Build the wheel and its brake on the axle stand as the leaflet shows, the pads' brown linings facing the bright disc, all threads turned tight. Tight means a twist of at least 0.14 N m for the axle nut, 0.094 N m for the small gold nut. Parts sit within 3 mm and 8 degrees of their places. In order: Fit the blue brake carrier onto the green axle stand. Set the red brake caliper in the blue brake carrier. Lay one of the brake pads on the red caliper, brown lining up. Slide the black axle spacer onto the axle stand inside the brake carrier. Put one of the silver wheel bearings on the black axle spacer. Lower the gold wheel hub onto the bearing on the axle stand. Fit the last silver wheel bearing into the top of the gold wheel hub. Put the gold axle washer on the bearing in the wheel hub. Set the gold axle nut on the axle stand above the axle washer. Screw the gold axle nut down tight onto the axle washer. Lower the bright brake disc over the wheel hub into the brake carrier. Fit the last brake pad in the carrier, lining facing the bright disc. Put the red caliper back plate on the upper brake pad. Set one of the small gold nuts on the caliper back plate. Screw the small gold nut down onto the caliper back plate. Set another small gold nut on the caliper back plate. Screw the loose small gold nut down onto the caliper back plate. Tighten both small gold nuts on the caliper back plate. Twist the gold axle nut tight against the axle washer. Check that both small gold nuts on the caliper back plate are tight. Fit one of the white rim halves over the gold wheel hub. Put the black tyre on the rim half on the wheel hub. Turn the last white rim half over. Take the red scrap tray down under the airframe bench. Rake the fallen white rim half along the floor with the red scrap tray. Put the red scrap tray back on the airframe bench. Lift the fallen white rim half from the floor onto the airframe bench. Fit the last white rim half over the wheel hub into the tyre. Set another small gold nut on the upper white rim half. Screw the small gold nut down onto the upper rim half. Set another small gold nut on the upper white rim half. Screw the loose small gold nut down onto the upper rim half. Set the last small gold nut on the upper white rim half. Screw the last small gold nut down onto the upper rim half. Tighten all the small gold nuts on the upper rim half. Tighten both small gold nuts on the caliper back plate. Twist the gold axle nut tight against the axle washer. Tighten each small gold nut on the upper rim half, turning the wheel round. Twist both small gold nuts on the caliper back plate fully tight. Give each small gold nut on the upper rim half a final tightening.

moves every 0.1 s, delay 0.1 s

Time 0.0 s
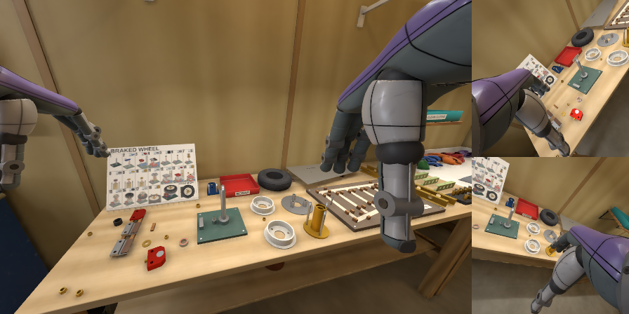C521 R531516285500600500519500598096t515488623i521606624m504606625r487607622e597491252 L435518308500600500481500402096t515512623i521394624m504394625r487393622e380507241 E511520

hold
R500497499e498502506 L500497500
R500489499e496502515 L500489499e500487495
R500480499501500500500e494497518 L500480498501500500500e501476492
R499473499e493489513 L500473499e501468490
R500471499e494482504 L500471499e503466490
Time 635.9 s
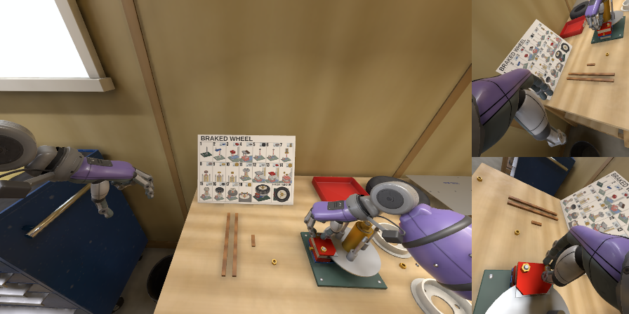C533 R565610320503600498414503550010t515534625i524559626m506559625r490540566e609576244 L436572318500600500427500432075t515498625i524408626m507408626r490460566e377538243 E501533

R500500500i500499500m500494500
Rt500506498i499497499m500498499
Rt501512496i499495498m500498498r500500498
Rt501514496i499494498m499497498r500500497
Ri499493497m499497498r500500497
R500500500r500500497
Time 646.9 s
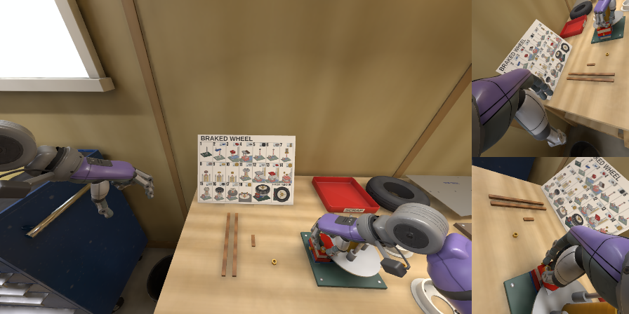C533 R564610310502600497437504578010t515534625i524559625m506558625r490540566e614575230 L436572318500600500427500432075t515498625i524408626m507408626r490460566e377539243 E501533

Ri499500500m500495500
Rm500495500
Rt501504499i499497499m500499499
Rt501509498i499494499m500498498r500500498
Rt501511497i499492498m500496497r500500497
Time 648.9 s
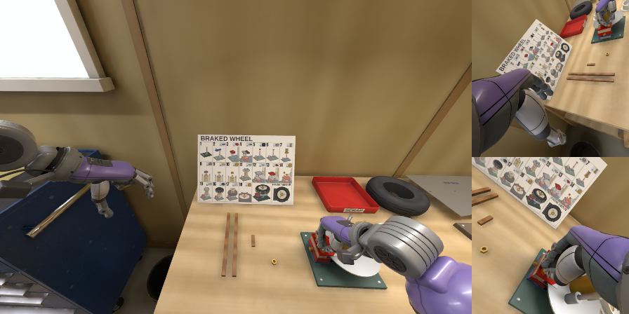C533 R564609310500600498498502600000t510542622i524552625m509554626r490543555e605585228 L436572319500600500427500432075t515498625i524408626m507408626r490460566e377539243 E501533

hold
Rt508520491i498490495m496487493
Rt508513495i499496498m497492495r500499503
Rt506499500i501507501m500503499r500499505
Rt506488503i502512502m501512501r500496507
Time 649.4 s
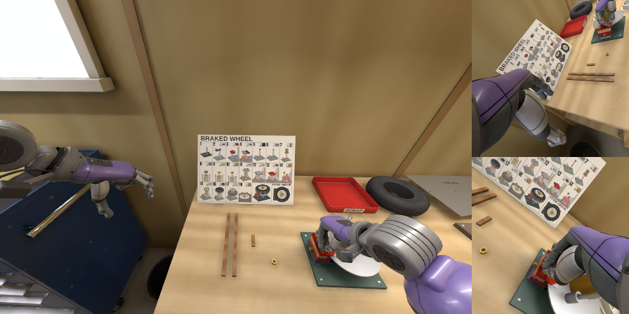C533 R564609310500600497499503600000t510543622i523550624m506552624r490542557e604586228 L436572319500600500427500432075t515498625i524408626m507408626r490460566e377539243 E501533

Rt505487503i502514502m500511501r500498507
Rt505486503i501512501r500499506
Rt504493501i499505500r500501503
Rt501498500i499500500
Rt499501500
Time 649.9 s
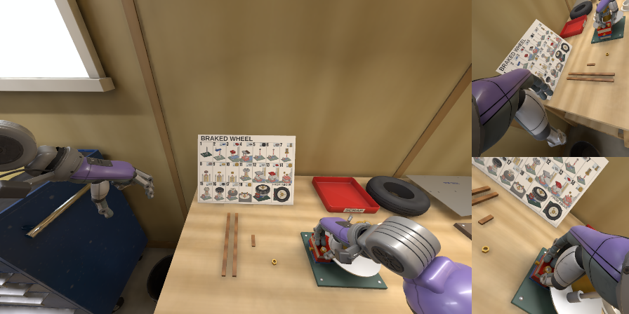C533 R564610310500600496498504600022t516528625i524565625m506564625r490540566e604586228 L436572318500600500427500432075t515498625i524408626m507408626r490460566e377539243 E501533

hold
hold
R500491500
R500482500
R500475500
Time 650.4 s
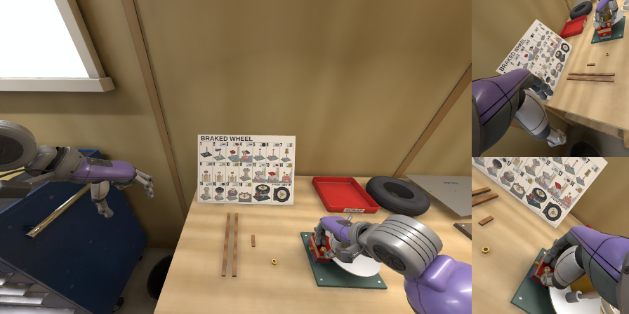C533 R564608310500600496498504600020t515529625i524564625m506564625r490540566e605586229 L436572319500600500427500432075t515498625i524408626m507408626r490460566e377539243 E501533

R500476500
R500484500
hold
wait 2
Rt500499500i500504500m500501500
Rt500484502i501521500m500512501r500500506
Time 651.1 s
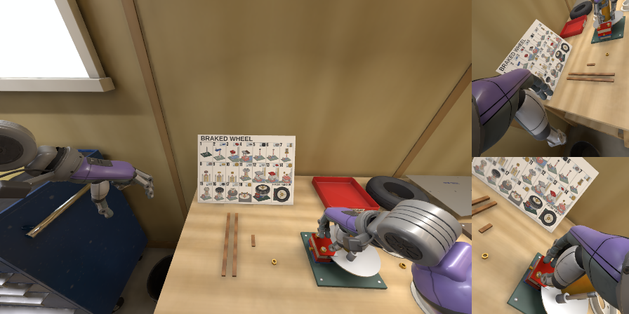C533 R564600310500600496498504600020t515529625i524564625m506564625r490540566e606583233 L436572319500600500427500432075t515498625i524408626m507408626r490460566e377539243 E501533

Rt500460498i500542496m500534499r498509529
Rt500445486i499554485m499553489r497547547
Rt500455482i497543481m498546485r496581533
Rt499473483m498532484r497575508
Rt500489491r502539492
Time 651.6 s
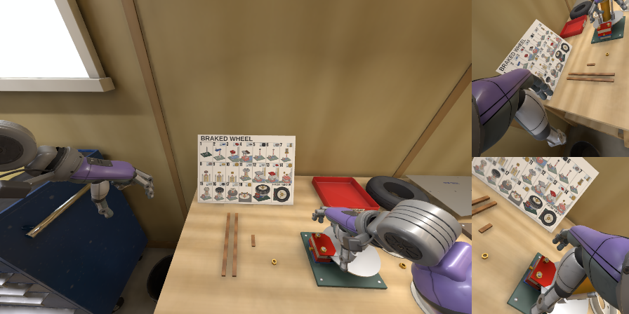C533 R564600310500600496498504600096t515475616i523621613m505616617r486585616e606584233 L436572319500600500427500432075t515498625i524408626m507408626r490460566e377539243 E501533

Rr502516492
Rr502508495
R508497502t500505505i499495505m500494506r500496504
R522494506t500511509i499489510m500488510r500489509
R536491509501500500500t500512509i500489509m500488510r500488509
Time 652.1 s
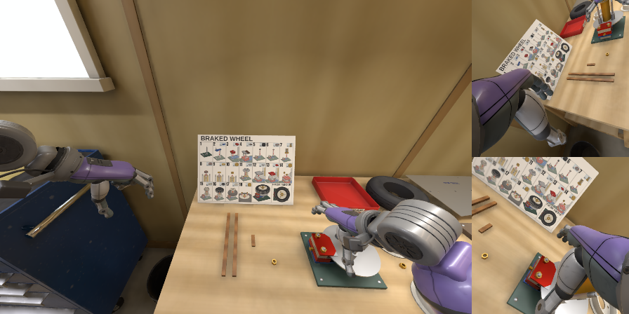C533 R565600310500600496498504600096t515465608i521628608m504629610r488628607e607583233 L436572319500600500427500432075t515498625i524408626m507408626r490460566e377539243 E501533

R546489512501501500500t500510506i500487509m500488508r500490507
R551489513i500494504m500494504r500496503
R552491513501501500500t500504502i500495503m500496502r500497503e509488493
R552494513t500503502r500498501e507491495
R551498513t500499500i500497501m500498501
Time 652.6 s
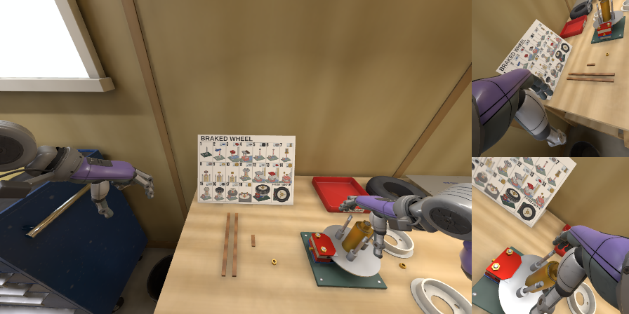C533 R588595316499600498499502600096t515479618i521613620m504614621r488615617e613575229 L436572319500600500427500432075t515498625i524408626m507408626r490460566e377538243 E501533

R551501514501501499500t500504501i500493503m500495502
R549505513t500498499i500500501m499500500
R547510512501501500500t500501500i500502499
R546514512m500502499
R542517511501501499500t500501501i500501499
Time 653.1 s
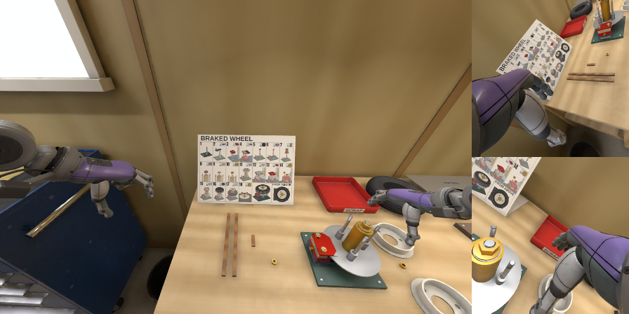C533 R614596323499600499500501600096t515481619i521611622m504612622r488613618e616571229 L436572318500600500427500432075t515498625i524408626m507408626r490460566e377538243 E501533

R540520510501501499500
R536521509
R531519508
R522514506
R510507503
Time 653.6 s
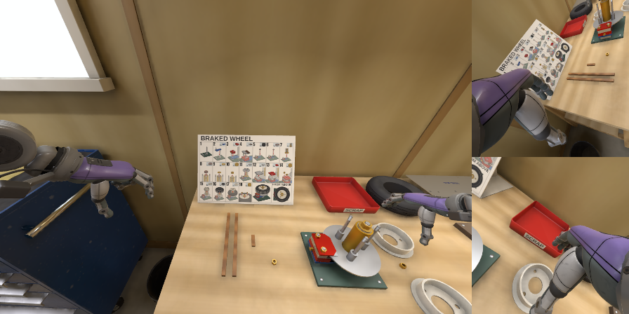C533 R634606328499600499501501600096t515482620i521612621m504612622r488613618e616570234 L436572318500600500427500432075t515498625i524408626m507408626r490460566e377538243 E501533

hold
R500500500
hold
R500506500500501500500
R500517499501502500500
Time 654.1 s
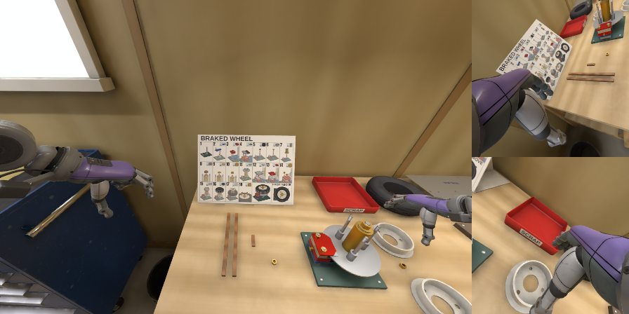C533 R637607328500600500501500600096t515482620i521612621m504612622r488613618e616570235 L436572318500600500427500432075t515498625i524408626m507408626r490460566e377538243 E501533

R500527498501502500500
R500532498500502500500
R500531499500502499500
R500528500
R500520500
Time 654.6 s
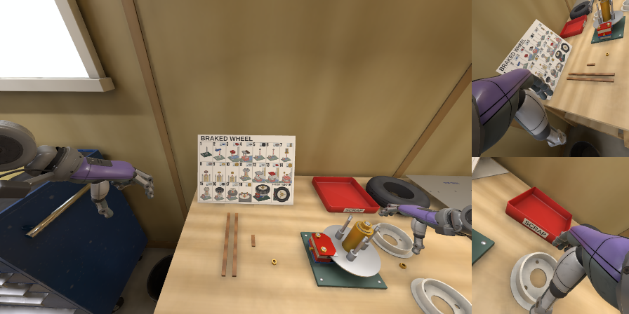C533 R637620328500600500505500600096t515482620i521612621m504612622r488613618e612576234 L436572318500600500427500432075t515498625i524408626m507408626r490460566e377538243 E501533

R500513500
R500508500
hold
hold
hold
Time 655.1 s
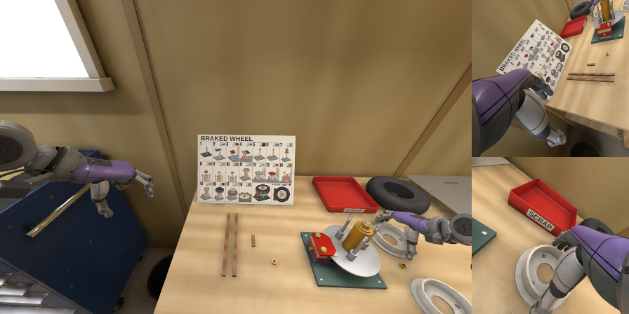C533 R637627328500600501505499600096t515482620i521612621m504612622r488613618e611578235 L436572318500600500427500432075t515498625i524408626m507408626r490460566e377538243 E501533

Rt500506503i500496503m500495503r500496503
hold
Rt500506503i500494503m500495503r500495503
Rt500505502i500493503m500495501r500494501
Rt500504501i500494502m500495500r500494501
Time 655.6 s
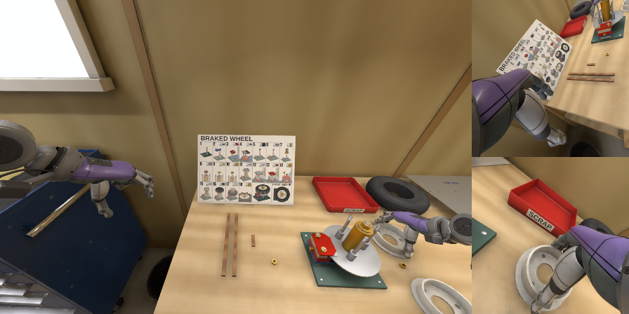C533 R637627328500600501505499600096t515488623i521607624m504607625r488608621e611578235 L436572318500600500427500432075t515498625i524408626m507408626r490460566e377538243 E501533

Rt500499500i500501500m500495500r500495500
Rm500495500r500495500
Rt500505502i500501500m500499501
Rt500515504i500494502m500497501
Rt500525505i500489503m500494501
Rt500530504i499485503m500490500
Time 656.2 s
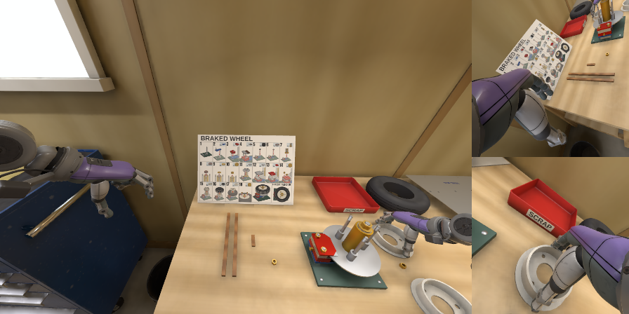C533 R637627328500600501505499600096t515490624i521605624m504603625r488599622e611578235 L436572318500600500427500432075t515498625i524408626m507408626r490460566e377538243 E501533

Ri499485504r500495501
Rm500489500
Rt500526503
hold
hold
R500492500
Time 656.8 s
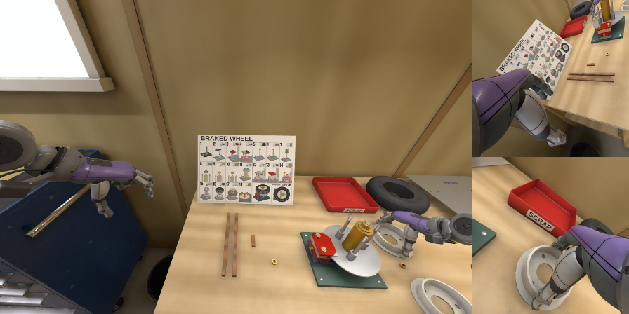C533 R637627328500600501505499600096t515491624i521604625m504602625r487598622e611578235 L436572318500600500427500432075t515498625i524408626m507408626r490460566e377538243 E501533

R499481500
R497465499500498500500
R492455497500495500500
R488448496500492500500
R484446495500490500500
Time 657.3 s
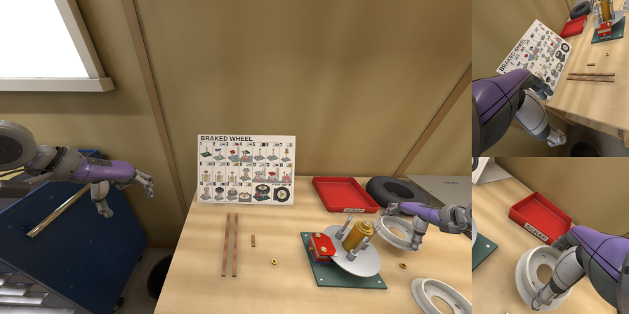C533 R635612327500600501500499600096t515491624i521604625m504602625r487598622e614574233 L436572318500600500427500432075t515498625i524408626m507408626r490460566e377538243 E501533

R482447495500489501500
R481447494500488501500
R478446494500486500500e508481505
R475450492499485500500
R473459492500483501500
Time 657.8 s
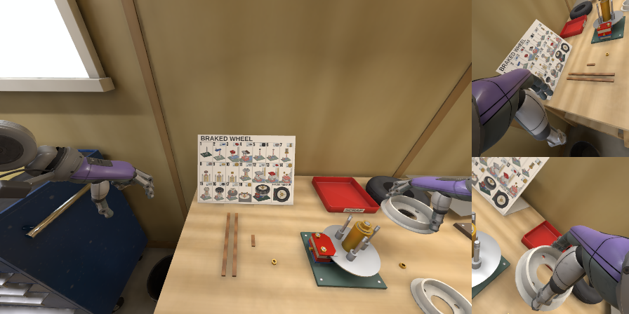C533 R624585324501600501478499598096t515492624i521604625m504602625r487598622e620564233 L436572319500600500427500432075t515498625i524408626m507408626r490460566e377539243 E501533

R471469491500481501500t499527504i499487503m501490501
R469480490500480500500
R469491490500481500500
R469497491500481500500
R469499491499481501500
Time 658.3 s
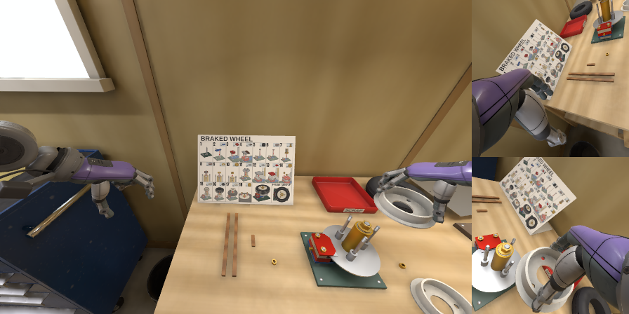C533 R609573319501600501447500585096t514490623i521602625m504601626r487598622e621559235 L436572319500600500427500432075t515498625i524408626m507408626r490460566e377539243 E501533

R469500490499480501500
R468500490500480500500
R469500491500481500500i499489502r501498500
R470503491500482500500
R477511493500486501500
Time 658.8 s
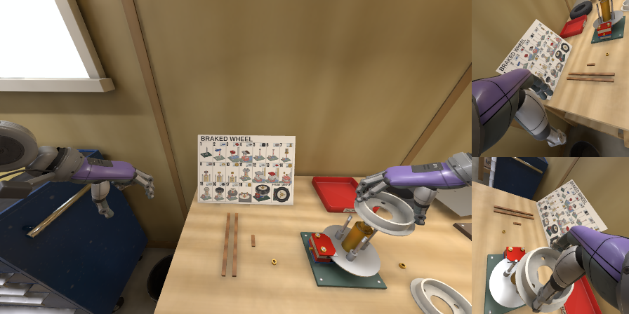C533 R592574314501600500421500561096t514490623i521602625m504601626r487598622e620560238 L436572319500600500427500432075t515498625i524408626m507408626r490460566e377539243 E501533

R485517495500490501500
R493514498
R498505499
hold
R500499500
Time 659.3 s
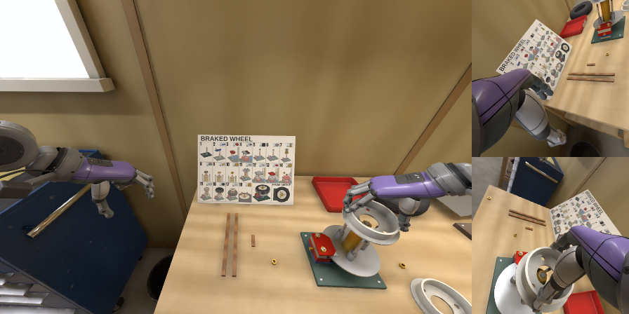C533 R587579312500600501414500551096t514490623i521602625m504601626r488598622e619563238 L436572319500600500427500432075t515498625i524408626m507408626r490460566e377539243 E501533

R500499500500501500500
R500499501500507500500
R500499501499514501500t501529504i498489502r501497500
R500500501499518502500
R500500501500519502500
R499500501500518502500t501528504r500499500
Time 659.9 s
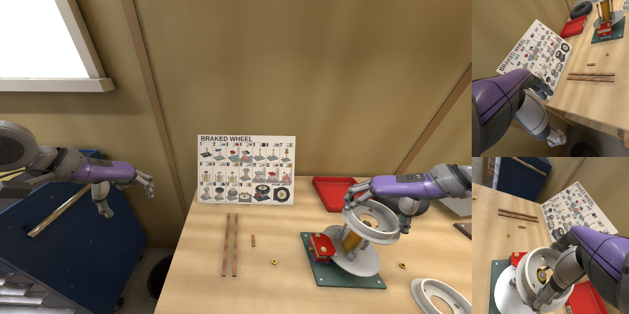C533 R587579313498600500424499565096t514491624i521602625m504601626r488598622e619564235 L436572319500600500427500432075t515498625i524408626m507408626r490460566e377539243 E501533

R499499500500518502500
R500499500499518501500
R500499501500519501500
R500499501500519502500
R499500501499519502500
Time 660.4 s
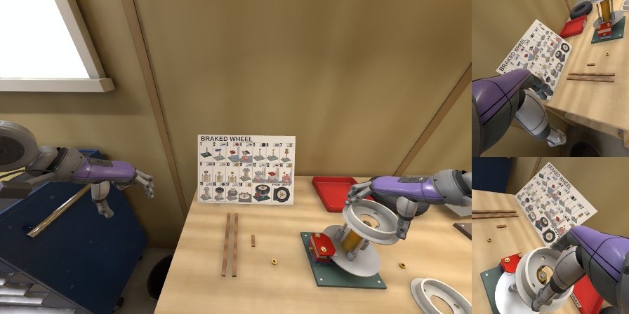C533 R587579313496600500450498586096t515491624i521602625m504601626r487598622e619566231 L436572319500600500427500432075t515498625i524408626m507408626r490460566e377539243 E501533

R499499501499518502500e497507499
R499500501500518501500
R500500501500518501500
R500499500499518502500
R499499500499518502500
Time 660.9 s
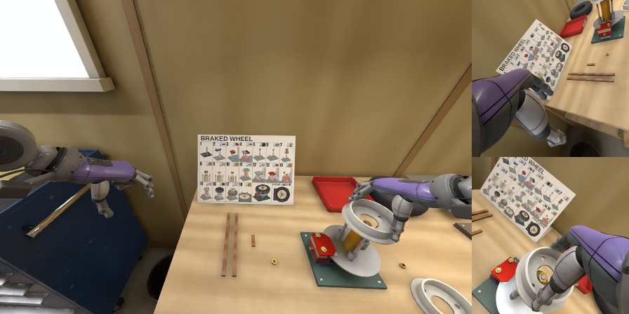C533 R586579314493600502481497598096t515491624i521602625m504601626r487598622e617569229 L436572319500600500427500432075t515498625i524408626m507408626r490460566e377539243 E501533

R499499501500516501500
R500499501500511501500
R500500500
hold
hold
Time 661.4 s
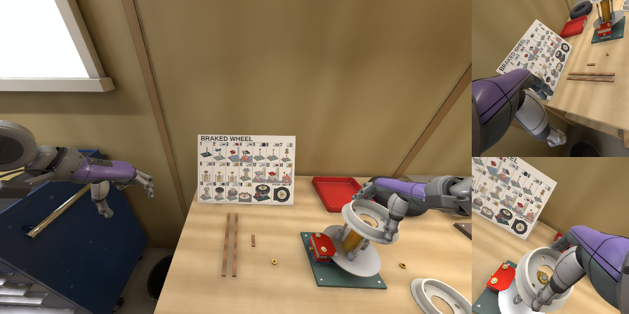C533 R586579314490599503504498600096t515491624i521602625m504601626r487598622e617569230 L436572319500600500427500432075t515498625i524408626m507408626r490460566e377539243 E501533

R500504499500499499500
R501508498500498498500
R501510499
R500510500
R500508500
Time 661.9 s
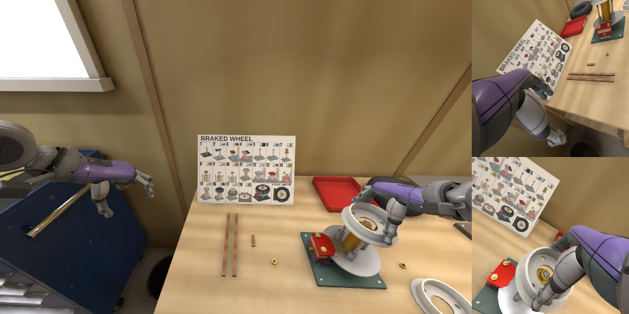C533 R586582314492600502502498600096t515491624i521602625m504601626r487598622e616571228 L436572319500600500427500432075t515498625i524408626m507408626r490460566e377539243 E501533

R500506500
R500503500t500527504r501498501
hold
Rm502491501r501497501
hold
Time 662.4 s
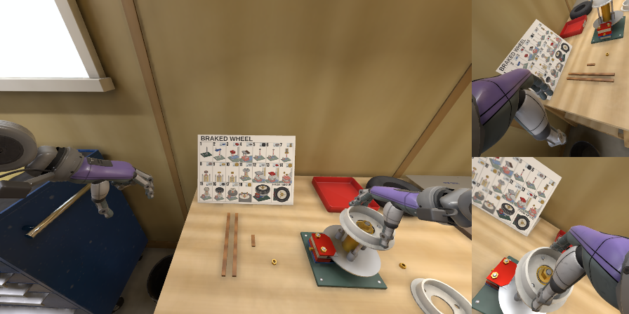C533 R586584314492600502502498600096t515490624i521602625m504601626r488598622e615572227 L436572319500600500427500432075t515498625i524408626m507408626r490460566e377539243 E501533

R500500500
R500503500500500499500
R501505500500499498500
R500504500
R500501500
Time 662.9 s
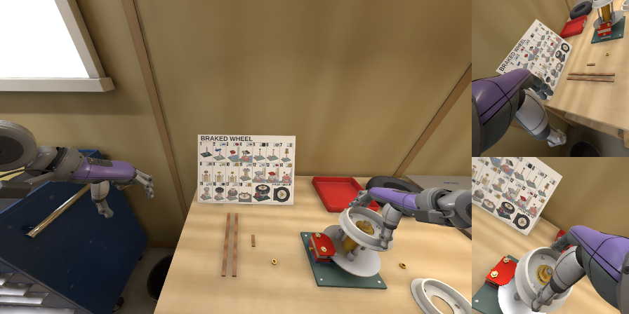C533 R586586314493600502502498600096t515490624i521602625m504601626r488598622e615572227 L436572319500600500427500432075t515498625i524408626m507408626r490460566e377539243 E501533

hold
hold
R500509500
R500518500
R500523500
